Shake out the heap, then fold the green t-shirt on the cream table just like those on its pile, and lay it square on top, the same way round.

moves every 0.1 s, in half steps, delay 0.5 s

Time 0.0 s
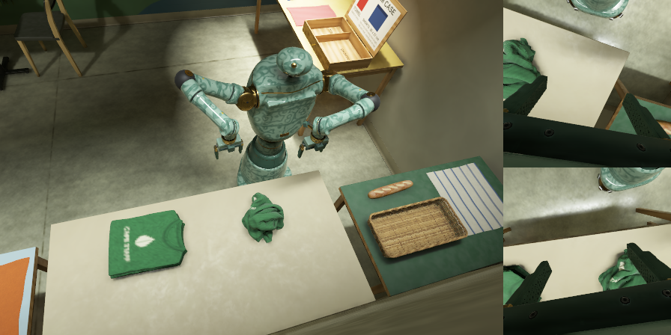C559 R494804446501600500594499534110e442730493 L595794445500600500594500535110e656739484

hold
B500498500
B500492499
R498500501 B500484497
B500477496
B500470495
L498498501 B500463494
B500458493
R497500499 B499454493
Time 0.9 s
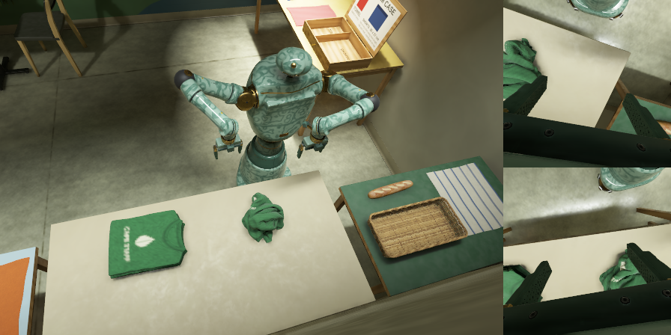C559 R492804445501600500594499534110e441730493 L593794444500600500594500534110e654739483

B499451492
B500449492
B500449492
B500450492
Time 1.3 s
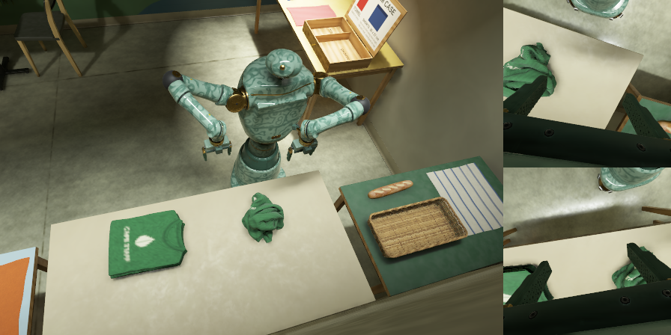C559 R477804442501600500595499532110e429730490 L579794439500600500594500533110e642739477

B500452492
B500456493
B499462494
B499467495
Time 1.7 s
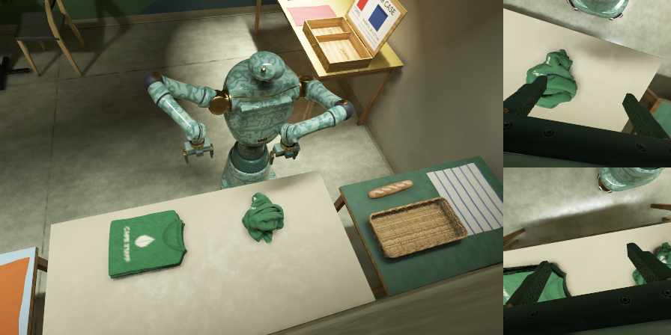C559 R455804437501600500595499530110e408730487 L556794432500600500595500531110e621739469

B500474496
B500481497
B500489498
hold
